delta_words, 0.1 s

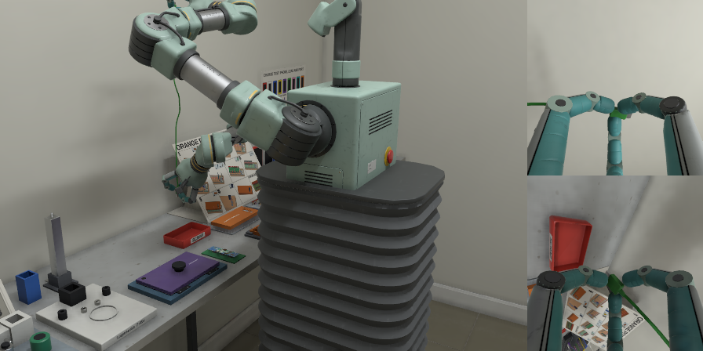R -261 493 1465, -52 68 51, -48 -73 48, 22, tips 0 -19 133, 16 9 133, -16 9 133. L -254 -27 1474, -84 -7 54, -22 -86 -45, 10, tips 0 12 132, 11 -3 132, -13 -8 132. Base. Camera 679, 0 29 96, 100 0 0

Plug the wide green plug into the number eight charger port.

R right 0 close 5t500504500i496498500m504498500 L right 0 close 10t500494497i492502495m510507493 B500500500
